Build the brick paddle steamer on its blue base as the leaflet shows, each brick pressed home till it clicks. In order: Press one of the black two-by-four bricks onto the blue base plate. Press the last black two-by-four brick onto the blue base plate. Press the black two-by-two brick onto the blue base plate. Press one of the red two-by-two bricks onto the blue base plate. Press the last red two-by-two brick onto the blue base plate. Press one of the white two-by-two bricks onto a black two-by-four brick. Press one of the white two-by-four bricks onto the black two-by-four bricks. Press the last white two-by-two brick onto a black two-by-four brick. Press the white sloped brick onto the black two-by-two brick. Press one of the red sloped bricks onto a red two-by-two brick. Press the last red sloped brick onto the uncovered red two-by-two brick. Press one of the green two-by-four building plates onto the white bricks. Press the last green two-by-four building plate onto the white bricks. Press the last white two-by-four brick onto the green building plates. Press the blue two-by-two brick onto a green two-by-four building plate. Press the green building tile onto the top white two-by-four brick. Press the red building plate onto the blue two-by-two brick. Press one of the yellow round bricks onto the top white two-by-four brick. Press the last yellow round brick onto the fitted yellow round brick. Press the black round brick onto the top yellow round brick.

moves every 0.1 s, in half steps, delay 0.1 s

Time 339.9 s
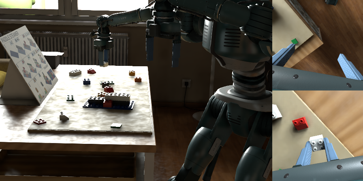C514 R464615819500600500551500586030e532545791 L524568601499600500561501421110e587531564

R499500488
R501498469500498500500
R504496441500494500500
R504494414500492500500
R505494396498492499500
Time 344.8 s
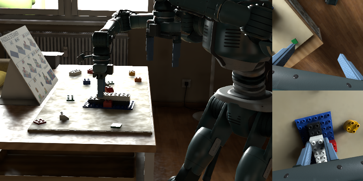C514 R472617678501600500509500600030e489552751 L524568601499600500561501421110e587531564

R498524499501500503500
R497522501500500504500
R499524502503500499500
R502524501503500495500
R500524500498500495500
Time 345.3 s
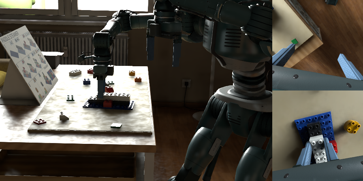C514 R472618678500600500510500600030e489553750 L525568601499600500561501421110e587531564

R500522500494500495500
R500522500496500498500
R500522500500500500500
R500512500
R500504500
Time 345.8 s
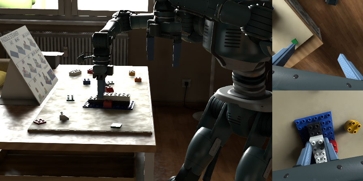C514 R472618678501600499510501600030e489553751 L525568601499600500561501421110e587531564

R500502500
hold
hold
hold
R500502500500500500515
hold
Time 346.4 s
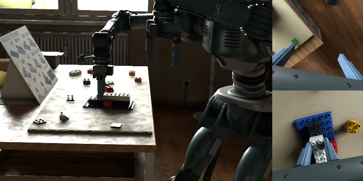C514 R472618678501600499510501600030e489553751 L524568601499600500561501421110e587531564

hold
hold
R500496500
R500480500
R497464496
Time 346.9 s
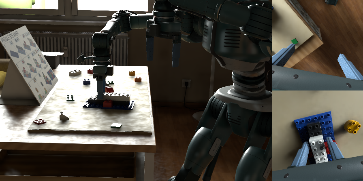C514 R472618678501600499510501600045e490553751 L524568601499600500561501421110e587531564

R485454476502496501500
R469456452502490501500
R455476431500486500500
R447502420500486500500e474500412
R443516414500484500500e477500402
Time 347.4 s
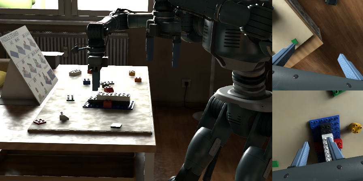C514 R466609669500600500504500600045e486551742 L524568601499600500561501421110e587531564

R442520413502482501500e484508397
R443522414501482503500e490512393
R445520415499482502500
R446520418499484502500
R450520424499486502500
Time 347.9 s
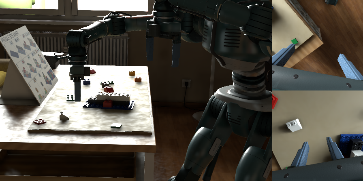C514 R452613647501600500488500599045e482553715 L524568601499600500561501421110e587531564

R461516441499490502500
R473510461501494503500
R486506479
R495504493499498502500
hold
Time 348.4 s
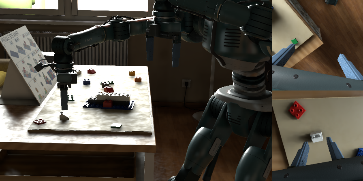C514 R443617633501600501480499598045e487554693 L524568601499600500561501421110e587531564

hold
R500516500
R502532501
R502538501
R500532500
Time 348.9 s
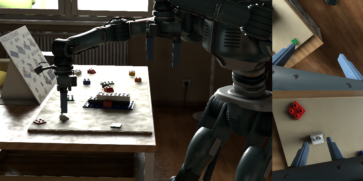C514 R443620633500600500480500598045e487556693 L524568601499600500561501421110e587531564

R500520500
hold
hold
hold
R499500502500500500460
R500500500500500500460
